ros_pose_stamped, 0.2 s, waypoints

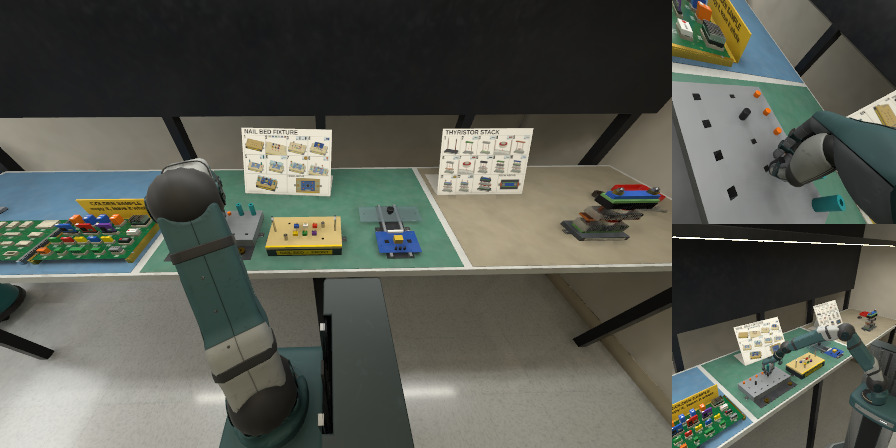R 361 -572 78, 0 0 -100, 44 -90 0, 7, tips 15 36 124, 21 58 126, 4 58 125. Base. Head -92 43. Camera -62 90 648, -2 -73 -68, -100 3 0
pose: {position: {x: 0.3611, y: -0.5723, z: 0.0780}, orientation: {x: 0.974, y: 0.228, z: 0.001, w: 0.001}}
gripper: {position: 0.0065}
thumb: {thumb_x: 0.0151, thumb_y: 0.0363, thumb_z: 0.1243}
index: {index_x: 0.0212, index_y: 0.0580, index_z: 0.1257}
middle: {middle_x: 0.0045, middle_y: 0.0576, middle_z: 0.1252}
base: {forward: 0.0000, left: 0.0000, turn_left: 0.000}
head: {pan: -1.600, tilt: 0.752}

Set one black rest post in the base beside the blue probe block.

pose: {position: {x: 0.3352, y: -0.5708, z: 0.1156}, orientation: {x: 0.978, y: 0.210, z: 0.001, w: 0.001}}
gripper: {position: 0.0000}
thumb: {thumb_x: 0.0156, thumb_y: 0.0430, thumb_z: 0.1223}
index: {index_x: 0.0207, index_y: 0.0534, index_z: 0.1243}
middle: {middle_x: 0.0042, middle_y: 0.0554, middle_z: 0.1241}
